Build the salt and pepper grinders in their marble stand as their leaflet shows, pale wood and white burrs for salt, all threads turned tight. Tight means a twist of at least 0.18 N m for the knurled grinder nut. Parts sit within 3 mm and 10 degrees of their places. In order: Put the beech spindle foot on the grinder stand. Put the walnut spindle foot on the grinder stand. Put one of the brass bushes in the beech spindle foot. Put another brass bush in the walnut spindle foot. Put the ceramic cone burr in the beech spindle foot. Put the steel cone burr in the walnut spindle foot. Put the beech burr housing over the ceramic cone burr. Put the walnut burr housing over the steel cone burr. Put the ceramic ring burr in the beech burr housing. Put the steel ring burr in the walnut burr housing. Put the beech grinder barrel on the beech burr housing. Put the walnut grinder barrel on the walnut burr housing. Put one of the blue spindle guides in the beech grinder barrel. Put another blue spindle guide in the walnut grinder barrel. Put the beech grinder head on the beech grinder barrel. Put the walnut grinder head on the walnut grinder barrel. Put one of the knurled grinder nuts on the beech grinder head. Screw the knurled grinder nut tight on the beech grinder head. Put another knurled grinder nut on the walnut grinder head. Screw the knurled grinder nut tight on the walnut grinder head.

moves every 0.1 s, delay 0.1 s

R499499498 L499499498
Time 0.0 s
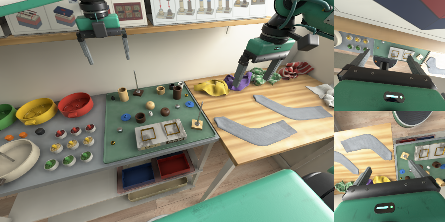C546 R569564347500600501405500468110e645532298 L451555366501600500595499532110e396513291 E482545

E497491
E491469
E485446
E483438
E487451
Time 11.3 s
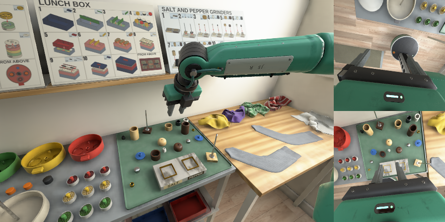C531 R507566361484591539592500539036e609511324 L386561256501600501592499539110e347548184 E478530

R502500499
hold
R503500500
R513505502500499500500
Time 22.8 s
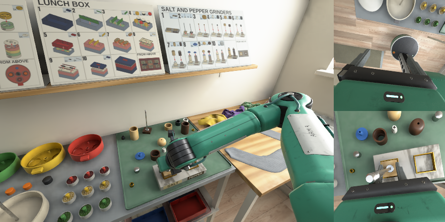C531 R500624349480587546592501539036e599552346 L386561256501600501592499539110e347548183 E478530

R500444500e505469491
R500440503500499500500
R498444509500498500500
R496461522500495500500
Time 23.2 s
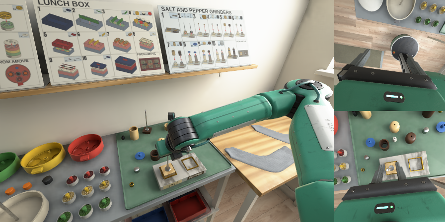C531 R500602350480586546592500540036e602540342 L387560256501600501592499539110e347548184 E478530

R493482534500491500500
R490504547500483500500e505511500
R488520554500476500500e504516502
R488528557500472500500e502519504
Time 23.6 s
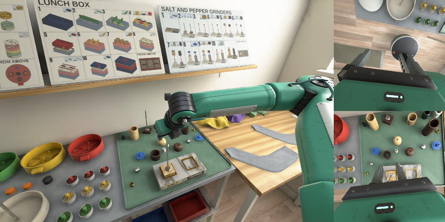C531 R496597366472587541583500556036e604543342 L386561256501600501592499539110e347548184 E478530

R488530557500471501500
R487530556501470501500
R487530557501470501500
R487530557501470500500
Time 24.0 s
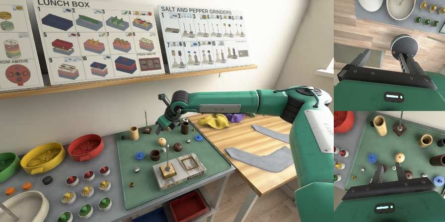C531 R490607386459587528558501581036e602550344 L386561256500600501592499539110e347548183 E478530

R487530556501471501500
R488529553501476501500
R489527550501481500500
R491521540501488500500
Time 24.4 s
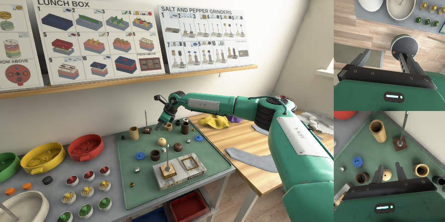C531 R485620410451587510522501598036e588562350 L387561256500600501592499539110e347548183 E478530

R493516529501494500500
R497510518
R498505509
R500502504
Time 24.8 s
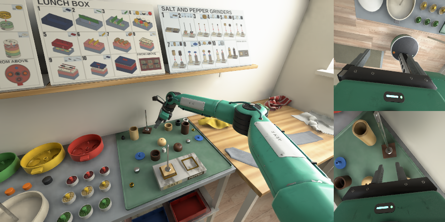C531 R481627423450587505510500600036e574569354 L387561256501600501592499539110e347548183 E478530

hold
hold
hold
hold
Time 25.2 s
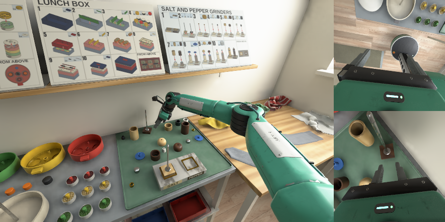C531 R481628425450587505510500599036e573569354 L387561256501600501592499539110e347548183 E478530

R495501499
R488503499
R484504499
R484504500
R482505500
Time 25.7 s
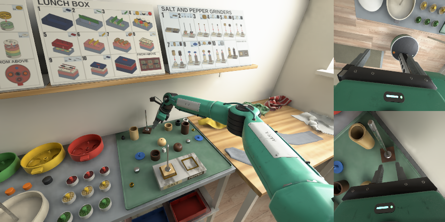C531 R477629424450587505510500599036e569570354 L387561256500600501592499539110e347548183 E478530

R481507501
R482506501
R485505501
R489503501
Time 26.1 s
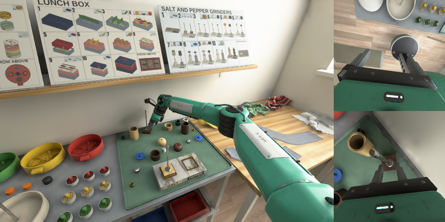C531 R469632425450587505510500599036e561572355 L387561256501600501592499539110e347548183 E478530

R494503500
R497501499
hold
hold
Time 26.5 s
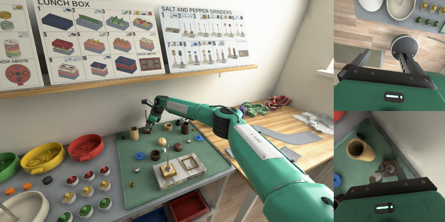C531 R465633425450587505510500599036e557573355 L387561256501600501592499539110e347548183 E478530

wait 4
R502499499
hold
hold
hold
R501499499500500500464
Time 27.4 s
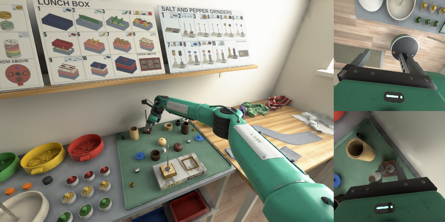C531 R465633425450587505510500599036e557573355 L387561256501600501592499539110e347548183 E478530

hold
hold
hold
hold
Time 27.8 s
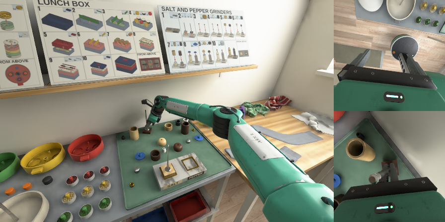C531 R465633425450587505510500599006e557573355 L387561256501600501592499539110e347548183 E478530

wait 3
R501488499
R502477499
R506469495e507482502
R511471488499501500500
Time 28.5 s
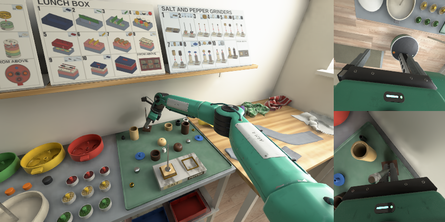C531 R466628425450587506510500599006e558571355 L387561255501600501592499539110e347548183 E478530

R523478474499504500500
R534487462500509500500
R542494454500517501500
R544497451499523501500
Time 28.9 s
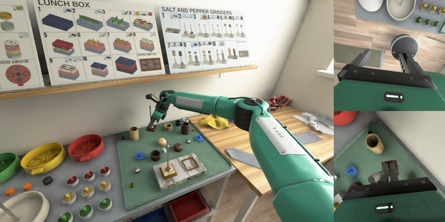C531 R478620411452587513524499597006e582561352 L387561255501600501592499539110e347549183 E478530

R544500450499527500500e557478479
R543501450499530500500
R543501450499531500500
R544500450499531500500
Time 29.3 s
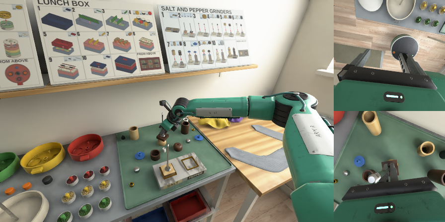C531 R494620394458586528556500583006e600554346 L387560256501600501592499539110e347548183 E478530

R545501450500530500500
R544501451500529500500
R542501453500525499500e527503481
R538500457499520499500e523502482
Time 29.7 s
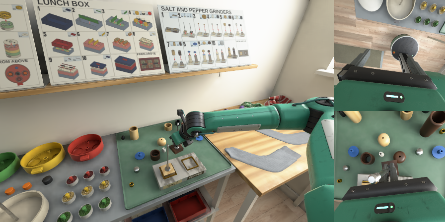C531 R512620374473586543585501553006e616554336 L386560256501600501592499539110e347548184 E478530

R531500465499513499500e522503483
R523501473500506500500e516504485
R515501483500502500500e511503489
R509500490
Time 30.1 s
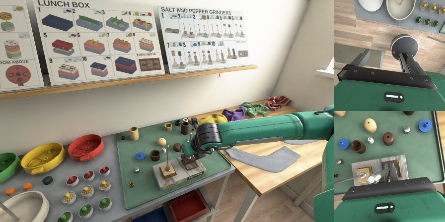C531 R524622361480586546592501539006e625556329 L386561256501600501592499539110e346549184 E478530

hold
hold
hold
hold
hold
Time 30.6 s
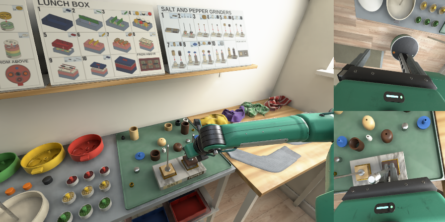C531 R525621360480587546592501539006e628556327 L386561256500600501592499539110e347548184 E478530

hold
hold
R500499499
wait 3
R500504500
R500508500
R501509500
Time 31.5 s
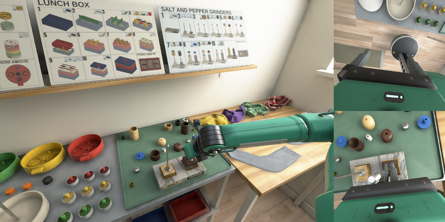C531 R525622360480587546592501539006e627557327 L386561256500600501592499539110e347548184 E478530

R501508499
R501507499
R501506499
R500504499
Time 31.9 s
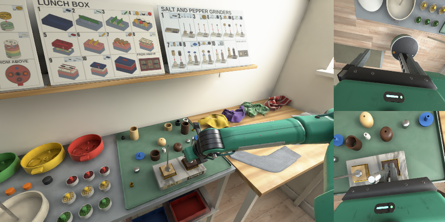C531 R525626360480587546592500539006e627558328 L386561256500600501592499539110e346548184 E478530

hold
hold
R500501499500500500530
hold
hold
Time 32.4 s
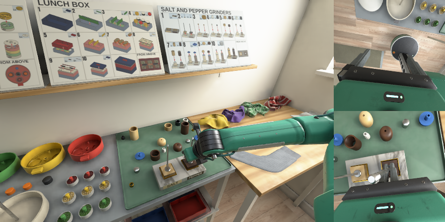C531 R525626360480587546592500539014e627558328 L386561256500600501592499539110e346548184 E478530

hold
hold
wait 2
R500488499
R500474499
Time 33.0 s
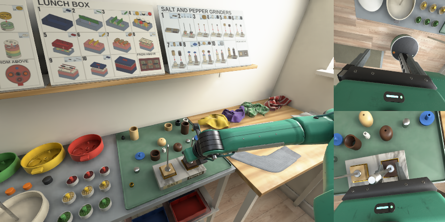C531 R525627360480587546592500539036e627558328 L386561256500600501592499539110e347548184 E478530

R500456499
R500444499e503479494
R500436499
R499437499
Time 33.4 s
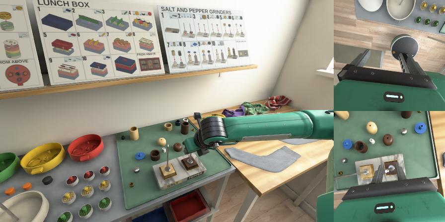C531 R525611360480587546592500539036e628553326 L386561256500600501592499539110e346548184 E478530

R496446495
R491459489
R482480480e482481512
R474501472
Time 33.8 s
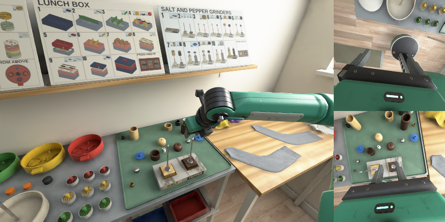C531 R523589358480587546592500539036e627546326 L386561256500600501592499539110e346548184 E478530

R468521465
R465533462
R462539466e445496536
R459540471500500500500e435500537
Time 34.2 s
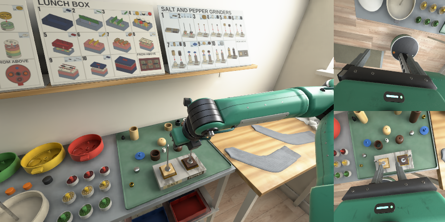C531 R511595345481587546592500539036e613540336 L386560256500600501592499539110e347548184 E478530

R454541477e428506536
R451541485e426514530
R450540494e430519523
R449538500e436523517
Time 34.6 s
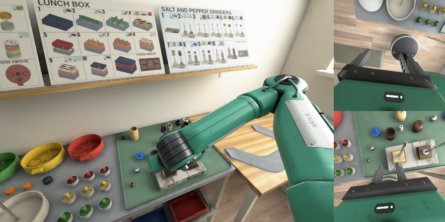C531 R492612335481587546592500538036e584542350 L386561256500600501592499539110e347548184 E478530

R451536504e442524511
R454533505e450524507
R463526505e461518503
R473519504e473515501
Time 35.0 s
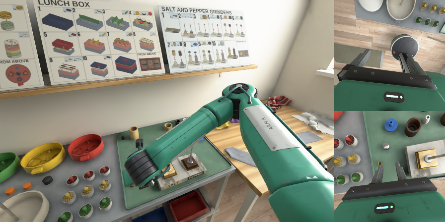C531 R469629335481587546592500538036e555554355 L387561256500600501592499539110e347548183 E478530

R484511504
R492505502
R498502501
hold
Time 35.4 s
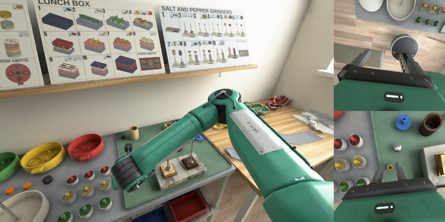C531 R463633336481587546592500538036e550556355 L387560256501600501592499539110e347548184 E478530

hold
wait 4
R502499500
hold
hold
